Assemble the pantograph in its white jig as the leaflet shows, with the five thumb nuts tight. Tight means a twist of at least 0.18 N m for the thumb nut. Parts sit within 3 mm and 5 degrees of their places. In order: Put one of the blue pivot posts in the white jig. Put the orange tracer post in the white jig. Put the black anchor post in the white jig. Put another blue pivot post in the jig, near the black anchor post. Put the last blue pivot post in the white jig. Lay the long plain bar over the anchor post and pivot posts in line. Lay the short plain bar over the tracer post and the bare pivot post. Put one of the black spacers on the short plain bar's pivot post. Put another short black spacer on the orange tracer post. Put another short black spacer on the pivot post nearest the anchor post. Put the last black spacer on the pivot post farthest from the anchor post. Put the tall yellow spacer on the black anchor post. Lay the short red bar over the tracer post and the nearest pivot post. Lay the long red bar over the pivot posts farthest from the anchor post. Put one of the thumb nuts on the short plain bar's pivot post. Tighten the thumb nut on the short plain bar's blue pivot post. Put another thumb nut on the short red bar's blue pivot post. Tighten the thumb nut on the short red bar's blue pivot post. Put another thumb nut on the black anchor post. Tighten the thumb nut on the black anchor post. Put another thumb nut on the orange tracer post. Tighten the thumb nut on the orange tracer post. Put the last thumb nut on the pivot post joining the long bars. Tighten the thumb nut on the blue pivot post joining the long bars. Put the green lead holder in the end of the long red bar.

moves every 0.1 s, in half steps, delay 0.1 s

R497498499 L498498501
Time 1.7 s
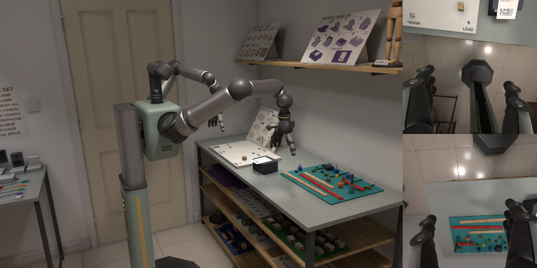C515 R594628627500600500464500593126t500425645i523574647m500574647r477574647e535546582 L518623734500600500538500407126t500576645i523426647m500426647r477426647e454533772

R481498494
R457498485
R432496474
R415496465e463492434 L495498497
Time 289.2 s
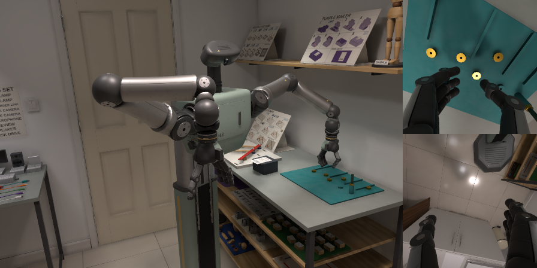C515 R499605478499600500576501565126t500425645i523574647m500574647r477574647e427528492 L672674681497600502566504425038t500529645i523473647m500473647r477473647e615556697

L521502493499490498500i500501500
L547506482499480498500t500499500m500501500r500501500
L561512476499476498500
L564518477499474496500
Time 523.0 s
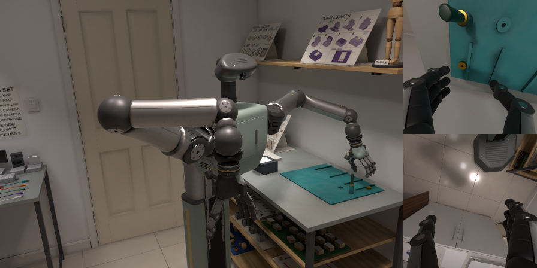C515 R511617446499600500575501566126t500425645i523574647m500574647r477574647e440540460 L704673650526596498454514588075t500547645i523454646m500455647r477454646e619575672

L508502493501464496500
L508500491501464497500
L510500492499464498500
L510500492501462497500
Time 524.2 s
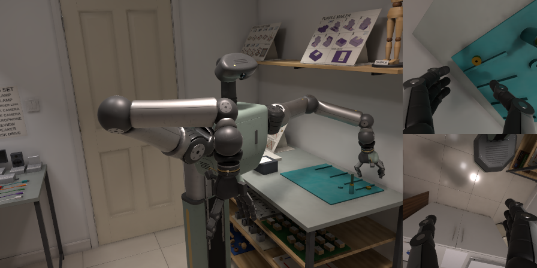C515 R511617446499600500575501566126t500425645i523574647m500574647r477574647e440541460 L712676645524594522405518526075t500547645i523454646m500455647r477454646e633582660

L510506492501464497500
L510506492502464499500
L510508492504464499500
L510512492504468499500
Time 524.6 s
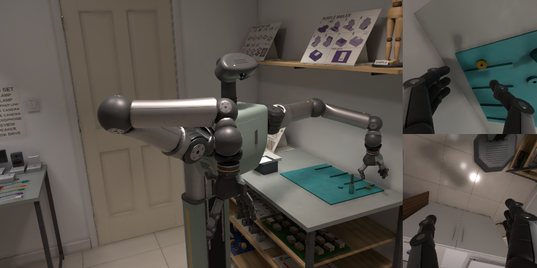C515 R511617446499600500575501566126t500425645i523574647m500574647r477574647e439541460 L715678644518594529402519500075t500547645i523454646m500455647r477454646e640586653

L507518496502476499500
L501522497501486497500
L498514501501494497500
L498504501500498500500
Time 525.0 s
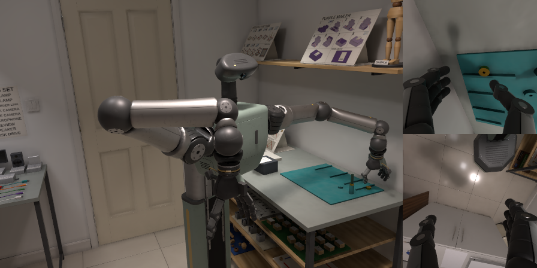C515 R511617446499600500575501566126t500425645i523574647m500574647r477574647e439541460 L716682643515593533403520488075t500547645i523454646m500455647r477454646e643588648

hold
hold
hold
hold
L496512501
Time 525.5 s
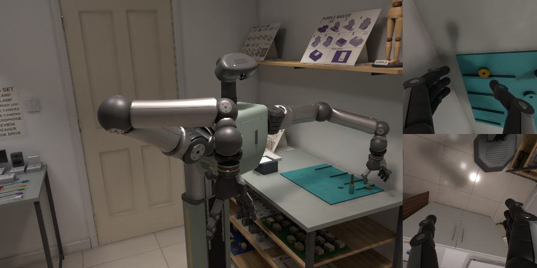C515 R511617446499600500575501566126t500425645i523574647m500574647r477574647e439541460 L716682643515593533403520488075t500547645i523454646m500455647r477454646e643589647

L494528502499500498500
L496532499
L498528501
L506516500
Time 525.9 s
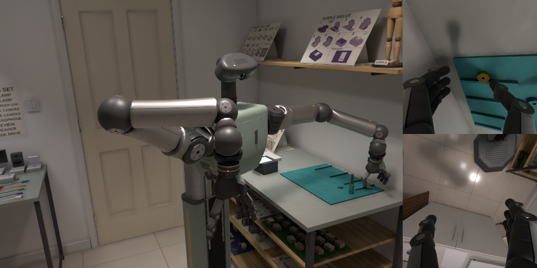C515 R511617446499600500575501566126t500425645i523574647m500574647r477574647e439541460 L716688643515593533403520488075t500547645i523454646m500455647r477454646e644590646

L513502502
L520498502
L520498502
L520498502
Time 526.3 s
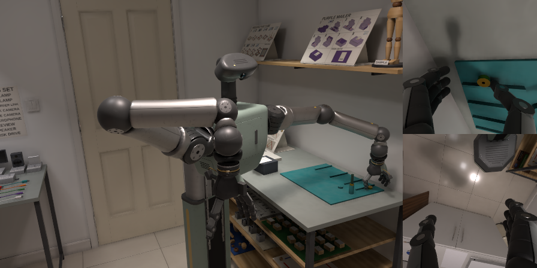C515 R511617446500600500575501566126t500425645i523574647m500574647r477574647e439541460 L719689644515593532403520488077t500549645i523454646m500455647r477454646e646592643

L520498504
L520496502e513502475
L518496503
L509486501
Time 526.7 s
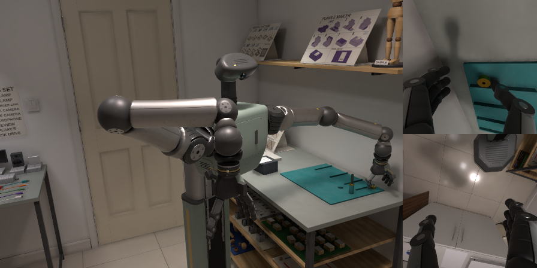C515 R511617446500600500575501566126t500425645i523574647m500574647r477574647e439540460 L724689644515593532403520487077t500549645i523454646m500455647r477454646e648593638

L496474501
L494462500
L494460502
L497474499
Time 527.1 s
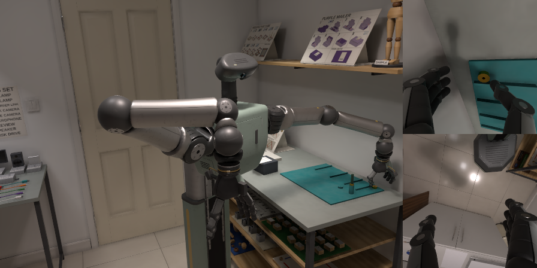C515 R511617446499600500575501566126t500425645i523574647m500574647r477574647e439540460 L724685644515593532403520488076t500548645i523454646m500455647r477454646e647591640

hold
hold
hold
L494484502500512500500
